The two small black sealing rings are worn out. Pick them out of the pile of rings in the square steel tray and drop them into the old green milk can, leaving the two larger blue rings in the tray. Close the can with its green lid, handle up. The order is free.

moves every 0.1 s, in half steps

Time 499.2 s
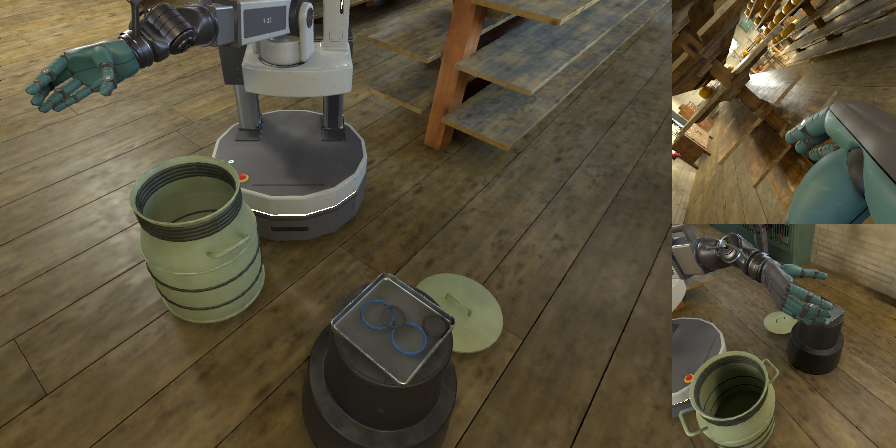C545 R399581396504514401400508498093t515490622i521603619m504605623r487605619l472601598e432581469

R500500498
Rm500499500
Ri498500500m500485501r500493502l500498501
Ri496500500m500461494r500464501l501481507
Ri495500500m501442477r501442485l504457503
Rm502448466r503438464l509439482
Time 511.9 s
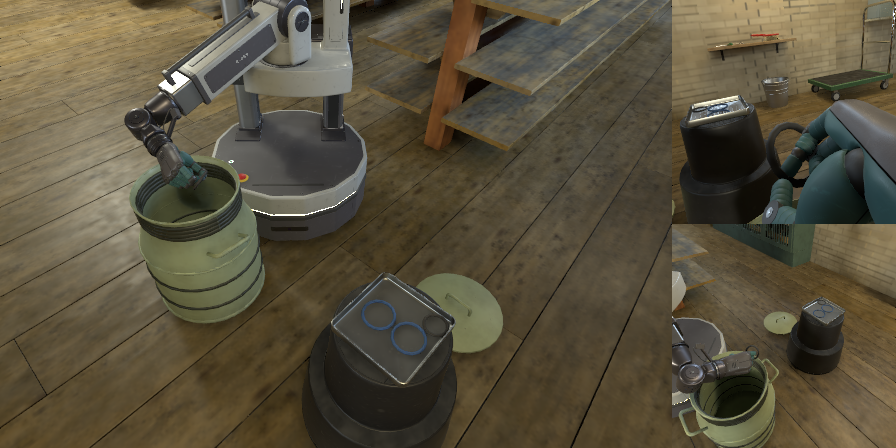C545 R419670453577564492510476404000t518538604i519555603m507533570r492529564l483531556e394640497

R413520565502512502500
R419518559502512502500
R437514544502508502500
R457510530502504502500t500503498i501496498
R478508515502502502500t500501499i500499499r500500499
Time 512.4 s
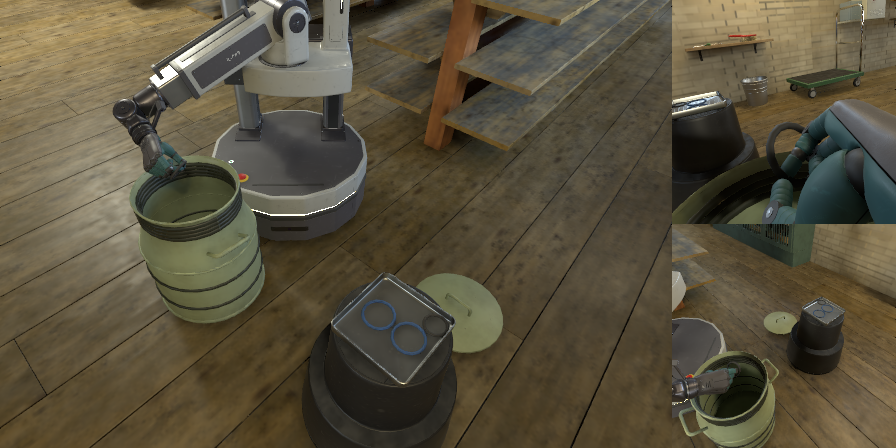C545 R403674465576564486502476403000t518538604i519555603m507533570r492529564l483531556e382643511

Rt500499500i500501500r500499500l500500499
Rr499500500l499500500
Rt500498500r500501500l500500501
R500500498i500501500r500501500l500500501
Rt500496500i499503501l501500500
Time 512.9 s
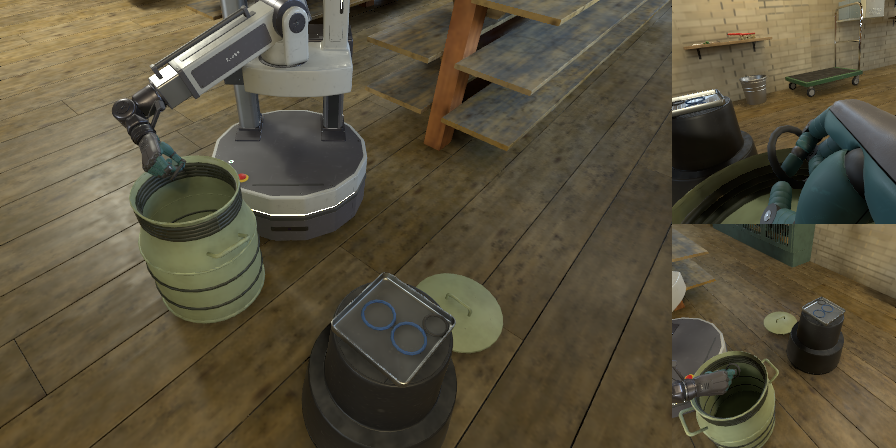C545 R403674465575564486502476403000t518536604i519557604m507533570r492529564l482531557e381643511

Rt499493501i498508501m500500504r500500503l500500502
Rt499491500i498510501m500501505r499500507l500500507
Rt499491500i499510501m499502511r499501506l500500510
Rt500495500m500501506l500500506
Rm500501504r500501503l500500506
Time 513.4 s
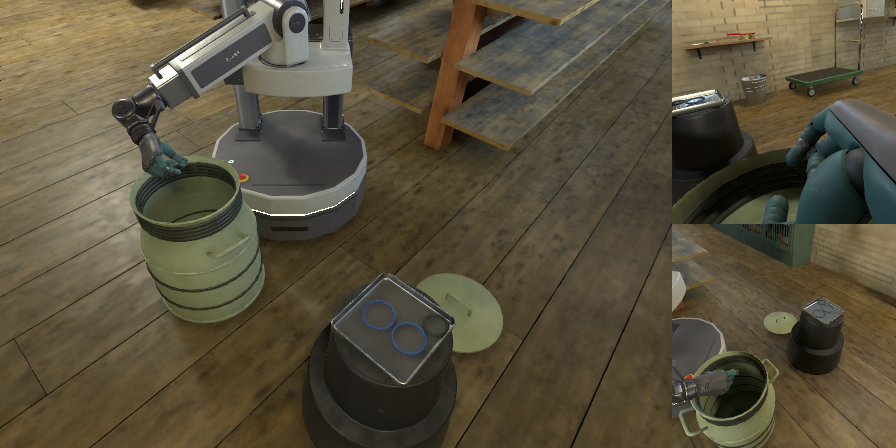C545 R403674465575564486502476403012t517525604i518570605m507534579r492530572l482531564e381643511

Rm500501503r500501503l500500505
Rm499502507r500501503
Rr500501503l500501502
Rl501501502
Rm500501502r500500502
R504500498t500502500i500498500l500501502
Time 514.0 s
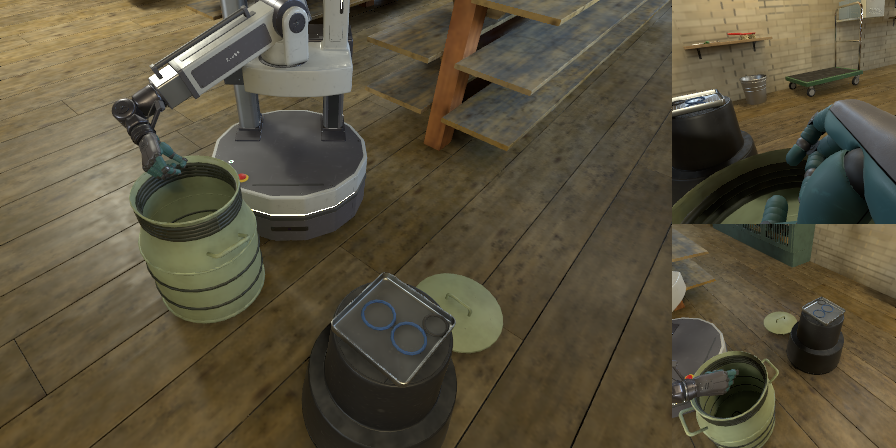C545 R403674465575564486502476403013t517525604i518570605m506536586r492532577l482532569e381643511

R517498488t500505500i500495500
R535494475500498500500
R560490460500494500500t500504500i500496500
R578486446500494500500
R589484438500494500500i500499499
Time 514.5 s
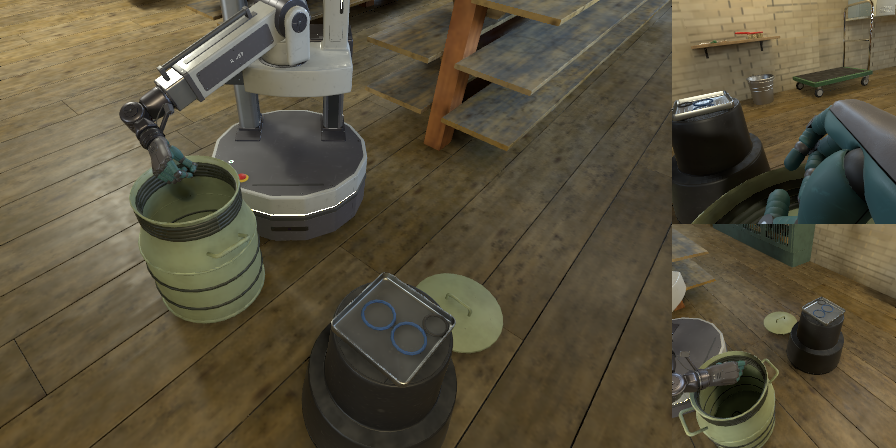C545 R414672457576564489506477403006t517530604i518565605m506536586r492531578l482532571e390641504

R595484436500494500500t500500499i501496498m500500499r500500499l501500499
R596484433498494500500t500498500i500500499m500500501l501500500
R596482433498494500500t500499500i500499500
R598482433500494500500t500501500i500501501m500500501
R598484433500494500500
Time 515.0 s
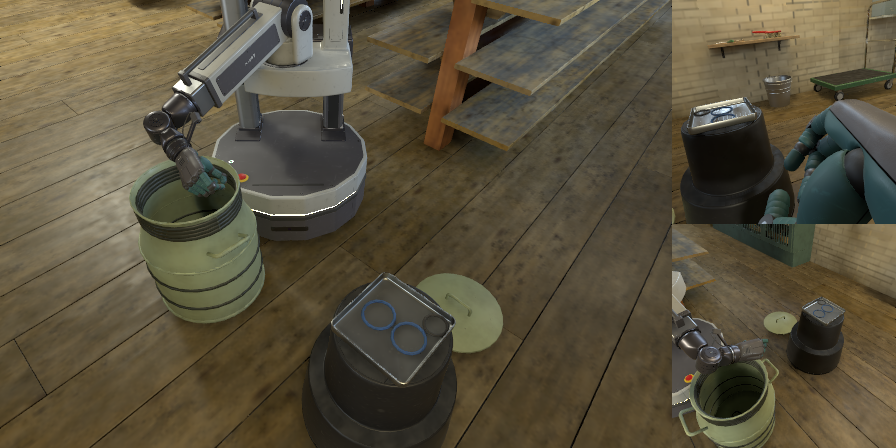C545 R439668441576565494512477403005t517530604i518564605m506536587r492532578l482532570e409637489

R596486433498494502500
R596488433497494506500
R600492433495492511500
R600494433494492513500
R600496433492490515500
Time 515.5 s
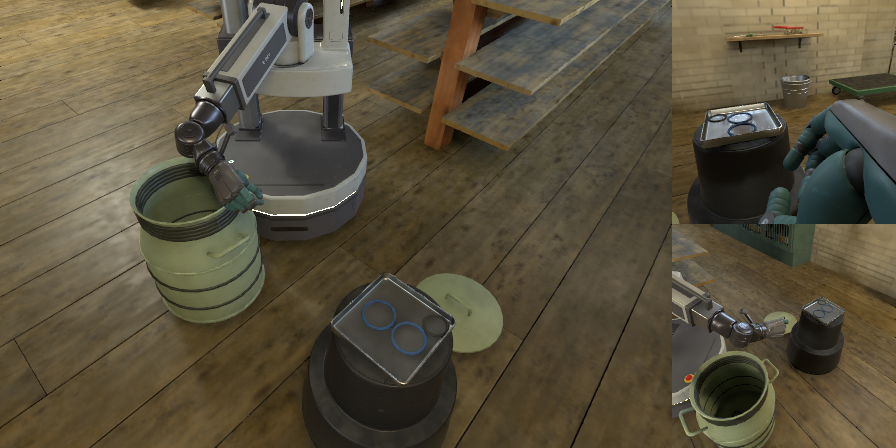C545 R465665424571570498521476405004t517531604i518564605m506536587r492532578l482532570e429634473

R599500435492490519500
R600504433491490523500
R600506433489490526500
R601510435490490530500
R601510435488490532500
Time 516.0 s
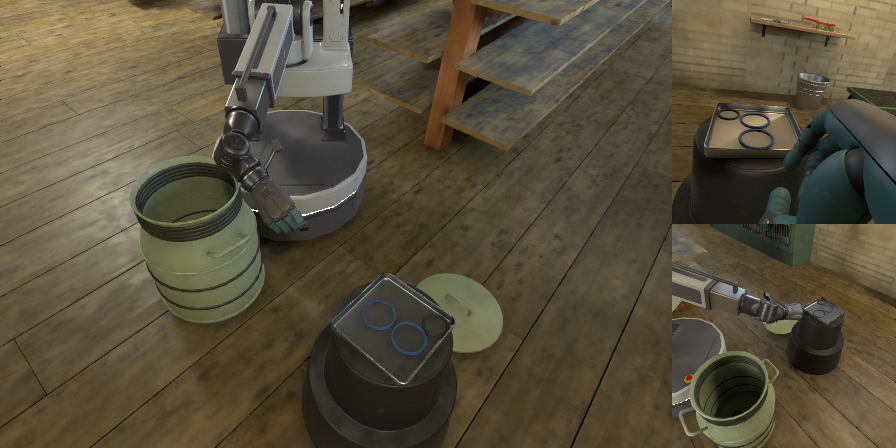C545 R490667408555584499536475410004t517531604i518564605m506536587r492532578l482532570e453630456

R597512437486488534500
R595516440486488534500
R593516442486488536500
R591516442486488536500
R591518442486488536500
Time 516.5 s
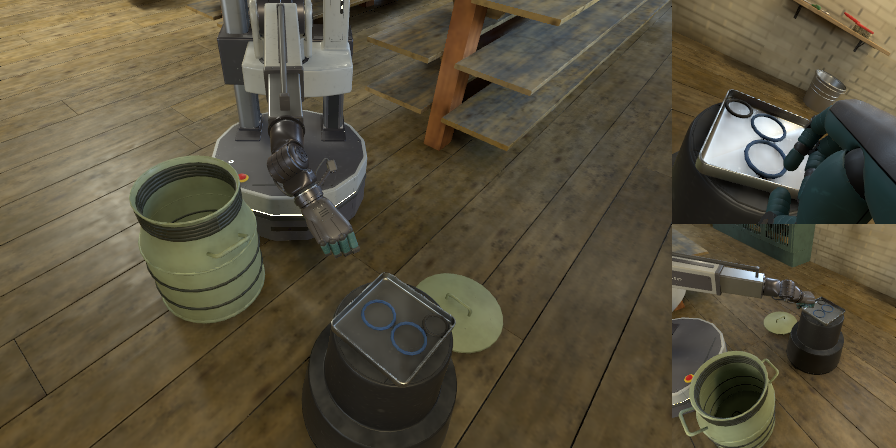C545 R514672393527596493553480417004t517531604i518564605m506536587r492532578l482532570e480627441

R591518442484488534500
R592518444484488534500
R592518444486490536500
R591518442486490536500
R590518444486488534500
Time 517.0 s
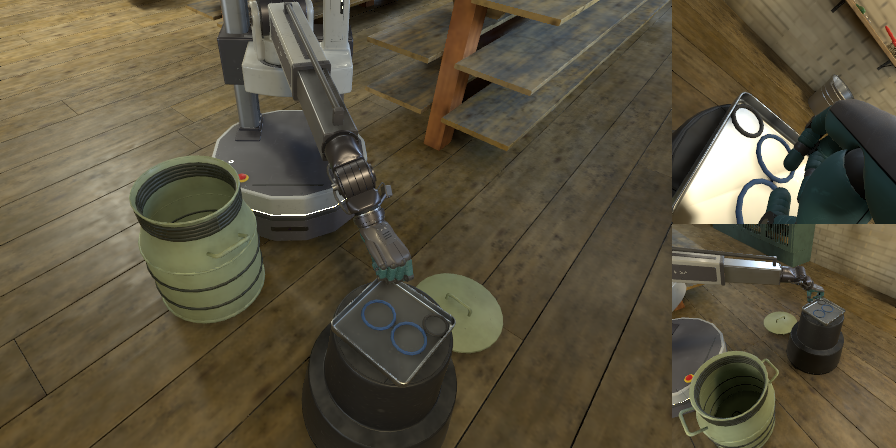C545 R537677378497598483566489426004t517531604i518564605m506536587r492532578l482532570e510627428

R586518447486488532500
R579516452488490530500
R560512462491492523500
R541508477494494517500
R521504489
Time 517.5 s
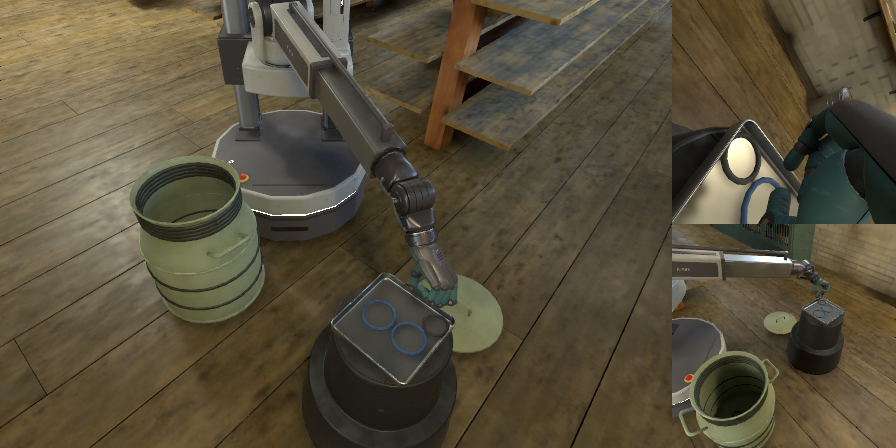C545 R554680366475593473573500432004t517531604i518564605m506536587r492532578l482532570e534630419

R505502495
hold
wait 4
R498498500
hold
R498498498
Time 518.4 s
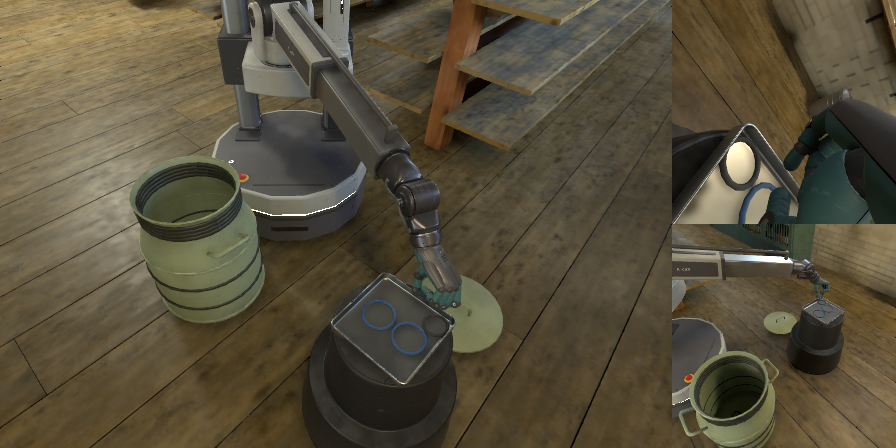C545 R555681366475593472574500432004t517531604i518564605m506536587r492532578l482532570e535630418

hold
hold
R500514500
R500532500
R500550498
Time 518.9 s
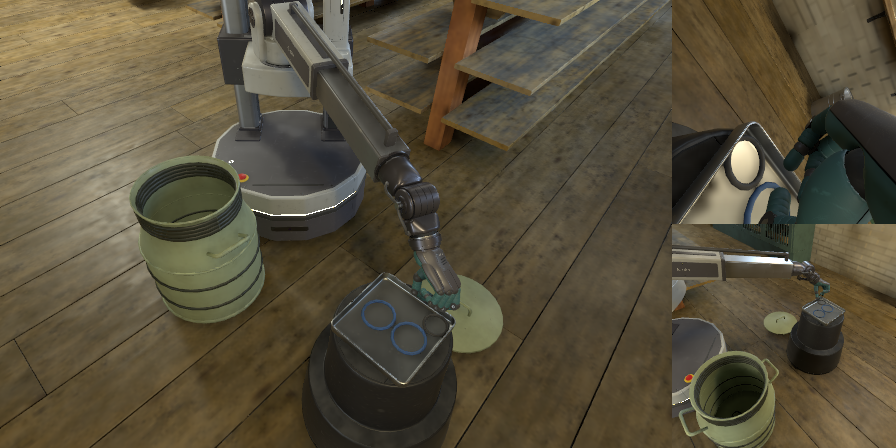C545 R555684366475593473574500432004t517531604i518564605m506536587r492532578l482532570e535632418

R500562498
R500558500
R500544500
R500532500
R500522500
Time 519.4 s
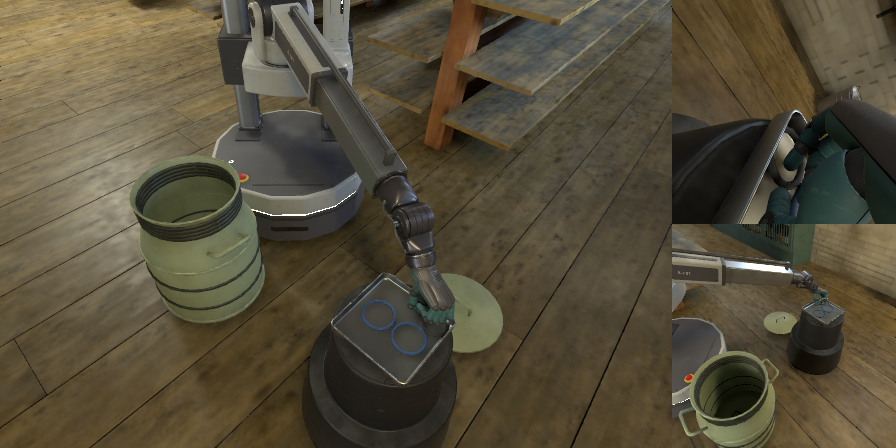C545 R555696365475593472574500432004t517531604i518564605m506536587r492532578l482532570e535644417

R500512500
hold
R498510502t500503500i500498500
Rt500505500i500496500
hold
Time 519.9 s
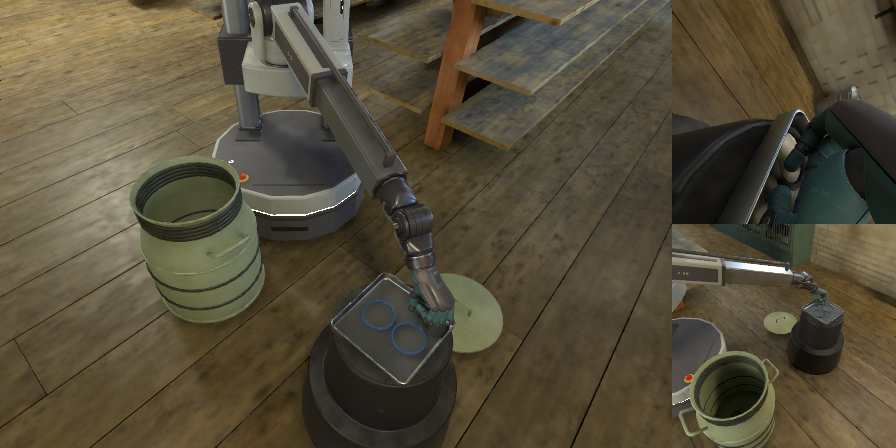C545 R555697365475593472573499432000t517534604i519561603m506536587r492532578l482532570e535644417

Rt500504500
Ri500497500
hold
Rt500502501i500497501
Rt500503501i500497501
Rt501501501i500497501
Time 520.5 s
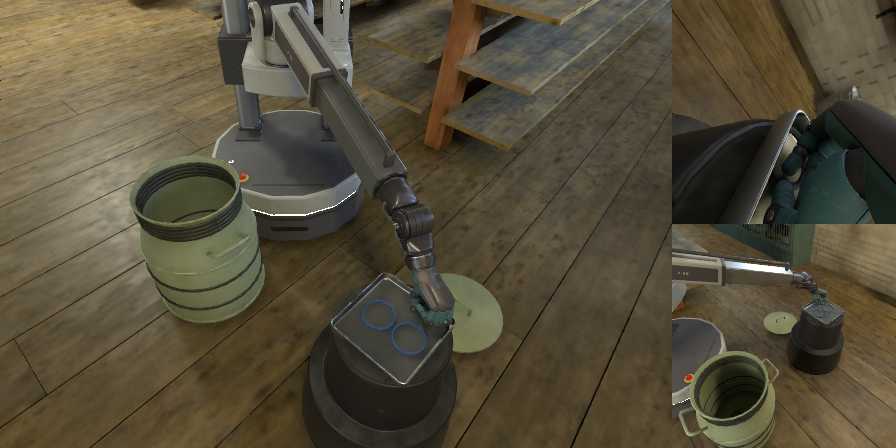C545 R555697365475593472574500432000t517538604i519557603m506536587r492532578l482532570e535644418

Rt501497500i500496500
Rt501500499i500499500m500500499
Rt501503498i500498499m500499497r500499497l501500498
R496504500m500498496r500499496l501499496
R498498500t501504499i500498500m500498496r500499496
